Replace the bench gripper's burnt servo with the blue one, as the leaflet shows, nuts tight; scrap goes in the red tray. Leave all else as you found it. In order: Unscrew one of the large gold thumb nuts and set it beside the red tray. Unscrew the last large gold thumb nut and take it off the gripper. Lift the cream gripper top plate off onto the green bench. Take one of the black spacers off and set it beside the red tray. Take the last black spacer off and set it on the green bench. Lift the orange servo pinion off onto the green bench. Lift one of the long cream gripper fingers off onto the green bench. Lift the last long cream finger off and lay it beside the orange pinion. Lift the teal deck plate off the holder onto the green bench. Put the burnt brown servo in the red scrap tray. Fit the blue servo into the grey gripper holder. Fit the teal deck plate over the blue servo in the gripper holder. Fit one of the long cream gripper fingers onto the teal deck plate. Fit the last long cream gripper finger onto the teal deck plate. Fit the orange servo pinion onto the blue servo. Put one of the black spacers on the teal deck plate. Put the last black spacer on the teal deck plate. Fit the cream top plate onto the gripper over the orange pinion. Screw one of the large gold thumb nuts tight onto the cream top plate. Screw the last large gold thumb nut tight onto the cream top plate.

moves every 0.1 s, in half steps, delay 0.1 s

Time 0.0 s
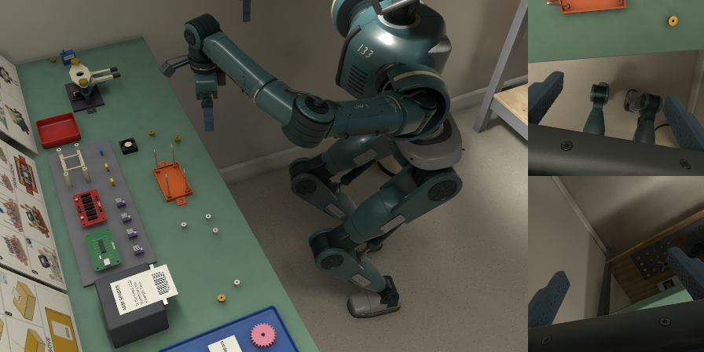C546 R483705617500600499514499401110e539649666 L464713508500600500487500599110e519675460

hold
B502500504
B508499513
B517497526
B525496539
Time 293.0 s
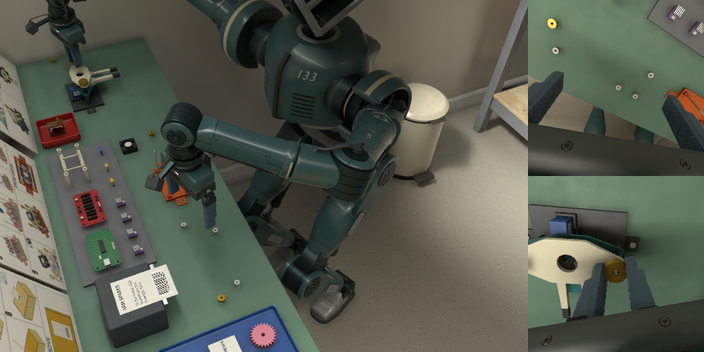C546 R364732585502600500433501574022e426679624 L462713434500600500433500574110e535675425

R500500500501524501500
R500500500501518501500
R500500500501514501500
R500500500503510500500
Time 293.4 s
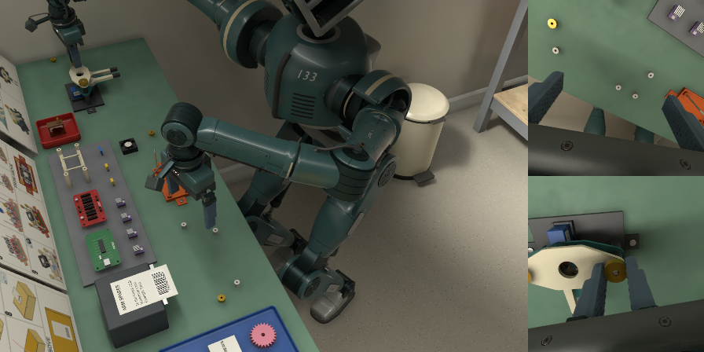C546 R364732585502600500444501583022e426679624 L462713434500600500433500574110e535675425

R500500500503510500500
R500500500501510501500
R500500500501512501500
R500500500501516501500
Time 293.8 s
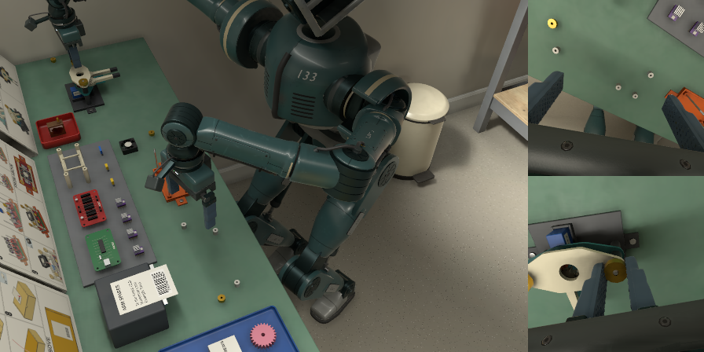C546 R364732585502600500450501587022e426679624 L462713434500600500433500574110e535675425

R500500500503522500500
R499500501504526502500
R500500500500500500500
hold
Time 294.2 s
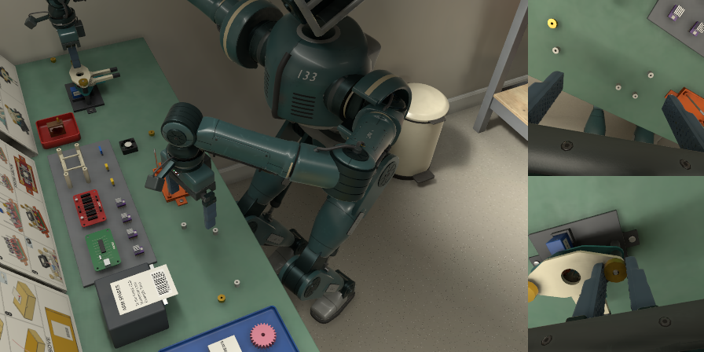C546 R364732585502600500460501592022e426679624 L462713434500600500433500574110e535675425

hold
hold
hold
R500500500500506500500
R500500500500514500500
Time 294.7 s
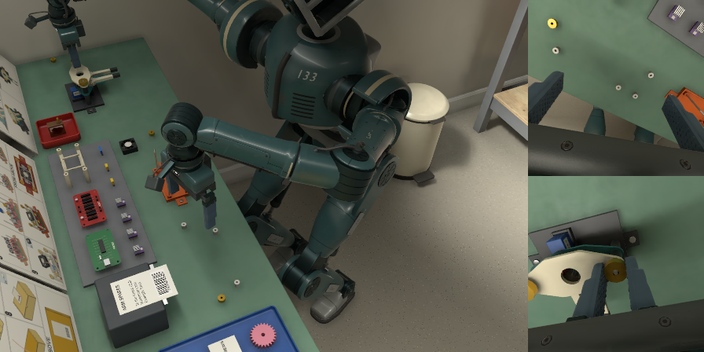C546 R364732585502600499458501591022e426679624 L462713434500600500433500574110e535675425

R500500500501522501500
R500500500501524501500
R500500500500516500500
R500500500500508500500
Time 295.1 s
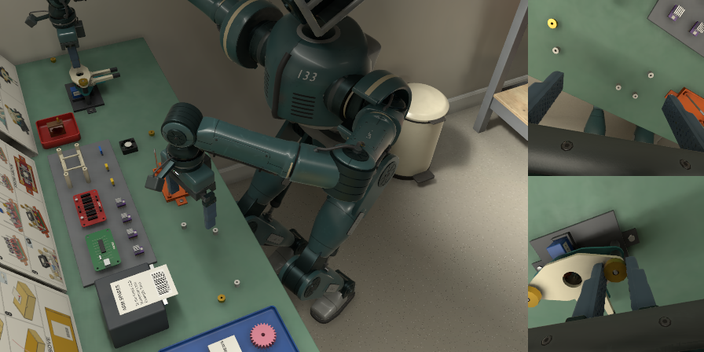C546 R364732585502600500467501594023e426679624 L462713434500600500433500574110e535675425

hold
hold
R500500500500504500510
R500500500500504500508
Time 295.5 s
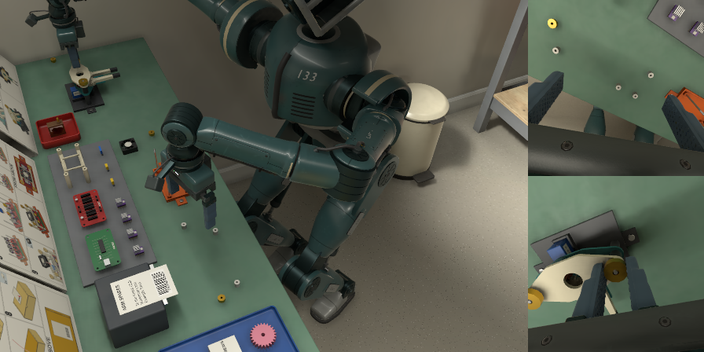C546 R364732585502600500471501596023e426679624 L462713434500600500433500574110e535675425

hold
hold
R500490500
R499470499
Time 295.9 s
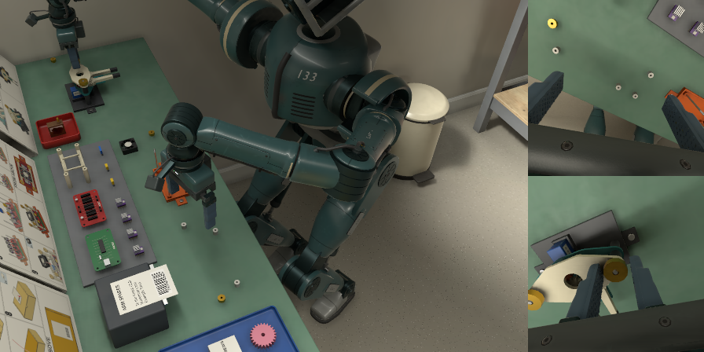C546 R364732585502600500472501596031e426679624 L462713434500600500433500574110e535675425

R504446499500500500529
R516426499
R538430497
R568450496
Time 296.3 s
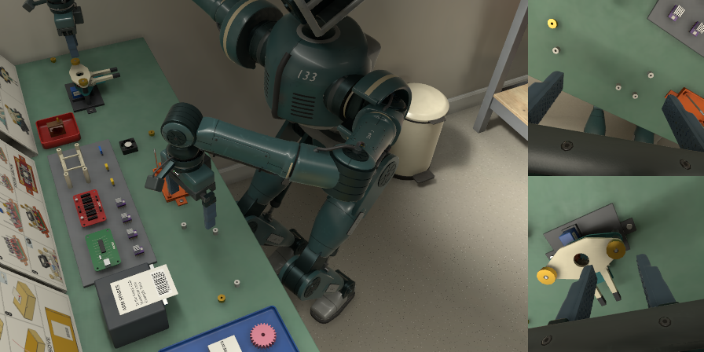C546 R365721584502600500472501596045e428675623 L462713434500600500433500574110e535675425

R578474498
R569490498
R559498499500502497500
R554500499e508544517
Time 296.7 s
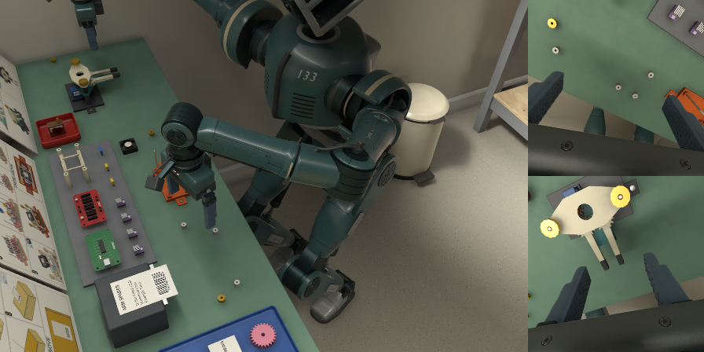C546 R382714584501600500472501596060e432683632 L462713434500600500433500574110e535675425

R542502498e511522514
R533500499e512502513
R525502501e515492513
R514500500e510492507
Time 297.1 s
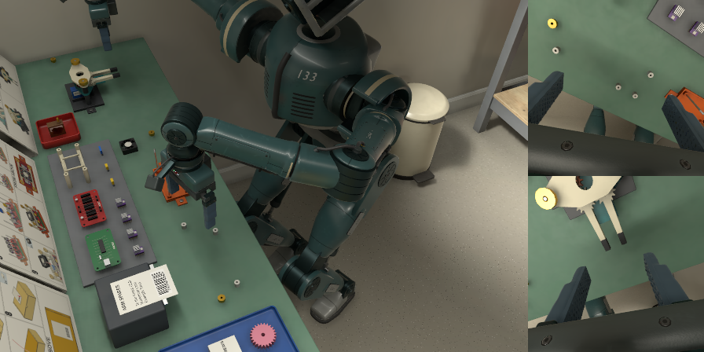C546 R390713583501600500472501596060e434689635 L462713434500600500433500574110e535675425

Re501502501
hold
hold
hold
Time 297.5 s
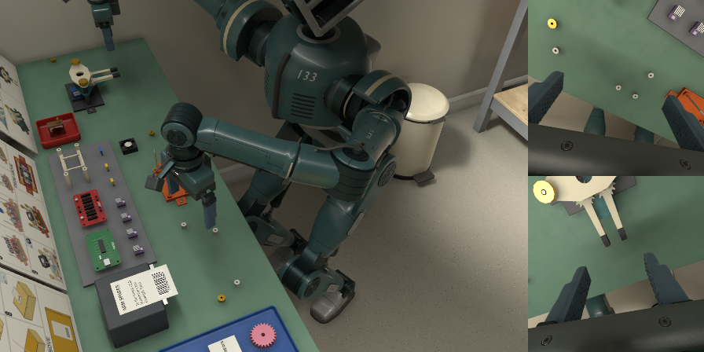C546 R391713583502600500472501596060e435689636 L462713434500600500433500574110e535675425

hold
hold
hold
hold
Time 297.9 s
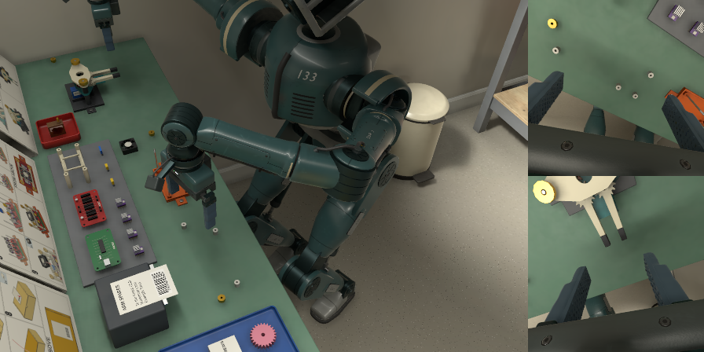C546 R391713583502600500472501596060e435689636 L462713434500600500433500574110e535675425

hold
hold
hold
hold
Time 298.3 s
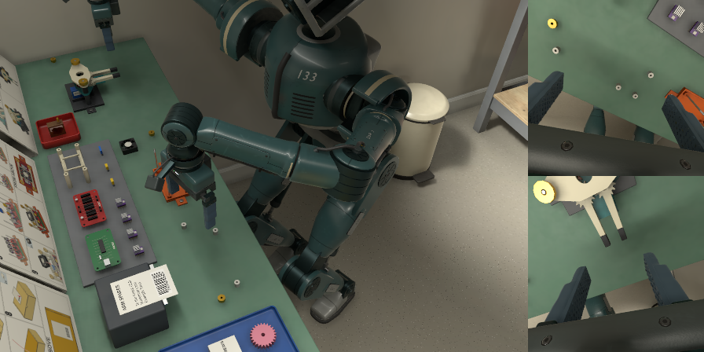C546 R391713583502600500472501596060e435689636 L462713434500600500433500574110e535675425

done
